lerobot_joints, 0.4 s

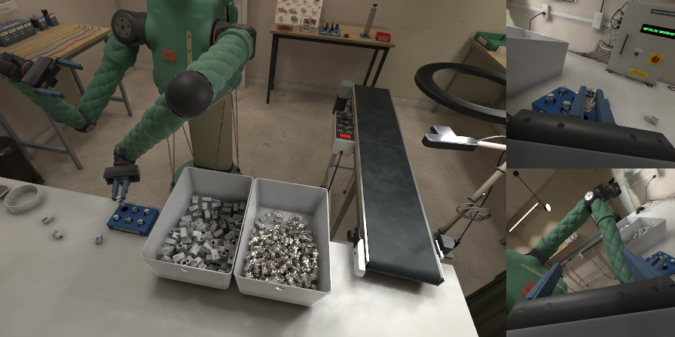R joints 19 32 9 133 -62 79 -6, 527 -213 391, -1 100 -7, 92 -2 -39, 110. L joints 99 4 -135 113 -154 116 145, 721 -9 96, 91 40 -8, 40 -92 0, 17. Torso joints 629. Base. Camera 1195 532 822, -70 -13 -70, -22 97 5
{"right_j1.pos": 19.4, "right_j2.pos": 31.6, "right_j3.pos": 9.0, "right_j4.pos": 133.3, "right_j5.pos": -62.3, "right_j6.pos": 78.7, "right_j7.pos": -6.0, "right_grip.pos": 100, "left_j1.pos": 98.6, "left_j2.pos": 3.9, "left_j3.pos": -135.5, "left_j4.pos": 112.8, "left_j5.pos": -154.2, "left_j6.pos": 115.9, "left_j7.pos": 145.3, "left_grip.pos": 16, "t1.pos": 629.3, "forward.pos": 0.0, "left.pos": 0.0, "turn_left.pos": 0.0}

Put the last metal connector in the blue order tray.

{"right_j1.pos": 19.4, "right_j2.pos": 31.6, "right_j3.pos": 9.0, "right_j4.pos": 133.3, "right_j5.pos": -62.3, "right_j6.pos": 78.7, "right_j7.pos": -6.0, "right_grip.pos": 100, "left_j1.pos": 96.3, "left_j2.pos": 3.3, "left_j3.pos": -136.4, "left_j4.pos": 111.2, "left_j5.pos": -155.1, "left_j6.pos": 115.7, "left_j7.pos": 145.7, "left_grip.pos": 0, "t1.pos": 629.3, "forward.pos": 0.0, "left.pos": 0.0, "turn_left.pos": 0.0}
